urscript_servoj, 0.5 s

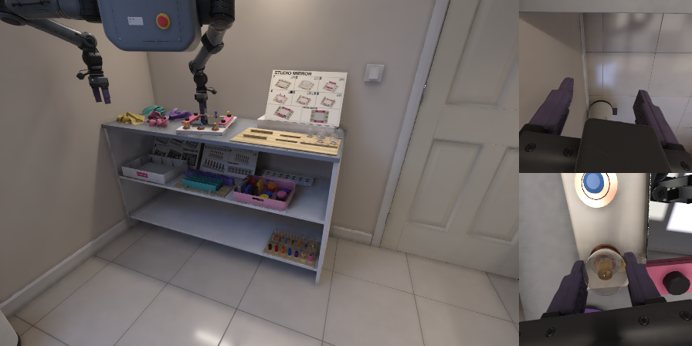R joints 73 -10 -120 28 -62 14 51, 579 -35 875, 0 0 -100, -100 8 0, 46. L joints 86 89 -110 121 -69 -12 87, 301 450 992, 0 0 -100, -53 -85 0, 76. Torso joints 711. Base. Camera -1108 -374 1239, 90 -2 -44, -2 -100 1
servoj([1.2715, -0.1817, -2.0886, 0.4886, -1.0868, 0.2417, 0.8832]) # right
rq_move(130) # right
servoj([1.5045, 1.5603, -1.9159, 2.1088, -1.2119, -0.2086, 1.5202]) # left
rq_move(48) # left
set_torso([0.711])
set_base([0.000, 0.000, 0.0000])

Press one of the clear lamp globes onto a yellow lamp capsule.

servoj([1.2736, -0.1834, -2.0887, 0.4870, -1.0892, 0.2439, 0.8829]) # right
rq_move(89) # right
servoj([1.5029, 1.5594, -1.9173, 2.1077, -1.2092, -0.2098, 1.5195]) # left
set_base([0.000, 0.000, 0.0002])
